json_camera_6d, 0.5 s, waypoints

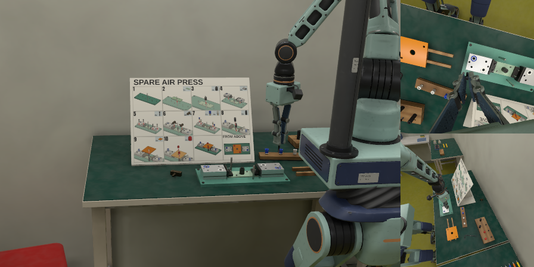R 254 14 1590, -1 94 34, -79 20 -58, 8. Base. Camera 649, 3 -94 -33
{"arm": {"position": [0.254, 0.014, 1.590], "rotation": [0.615, 0.279, -0.738, -0.789, 0.202, -0.581], "gripper": 0.008}, "base": [0.000, 0.000, 0.000]}

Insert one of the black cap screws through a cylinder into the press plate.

{"arm": {"position": [0.250, 0.034, 1.587], "rotation": [0.700, 0.251, -0.669, -0.714, 0.225, -0.662], "gripper": 0.000}, "base": [0.000, 0.000, 0.000]}
